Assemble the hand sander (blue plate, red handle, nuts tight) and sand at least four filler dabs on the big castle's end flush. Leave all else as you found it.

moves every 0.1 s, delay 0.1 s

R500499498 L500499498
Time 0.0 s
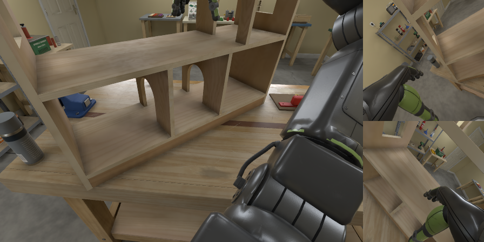C539 R508515372500600499423501564096t515488623i521606624m504606625r487607622l472604602e573512322 L437503288500600501577501436096t515512623i521394624m504394625r487393622l472396602e427485207 E449539

E506500
E522500
E547501
E574501
E601501
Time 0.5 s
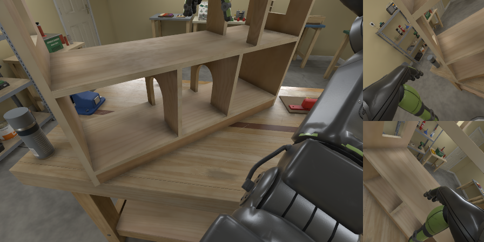C539 R519515370500600499428501570096t515488623i521606624m504606625r487607622l472604602e580512316 L442503292500600501572501430096t515512623i521394624m504394625r487393622l472396602e425485213 E453539

E624501
E645501
E659502
E669502
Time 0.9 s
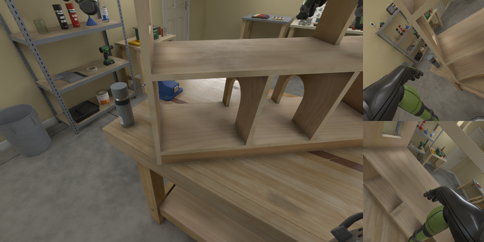C539 R584514343500600499470501595096t515488623i521606624m504606625r487607622l472604602e612512266 L479502311500600501530501405096t515512623i521394624m504394625r487393622l472396602e426485249 E482539

E673502
E671502
E664502
E651502
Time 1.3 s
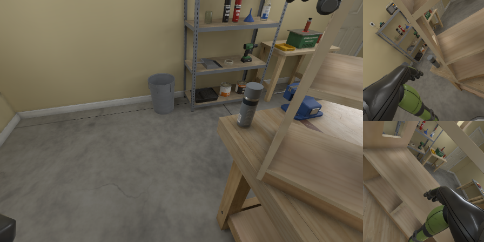C540 R638514254499600499542501591096t515488623i521606624m504606625r487607622l472604602e607512179 L539502302500600500458501409096t515512623i521394624m504394625r487393622l472396602e459485291 E524540

E632501
E609501
E583501
E554501
